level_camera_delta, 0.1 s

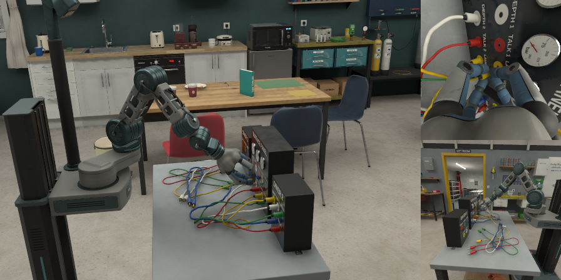R 136 714 1503, 74 67 9, 55 -53 -64, 11, tips 0 -19 159, 10 0 154, 0 10 154, -23 0 159. Base. Camera 862, -1 35 94, 100 3 0

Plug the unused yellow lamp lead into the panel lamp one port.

R501500501500500500489t500510495i495500497m500495497r518502491 B500500500
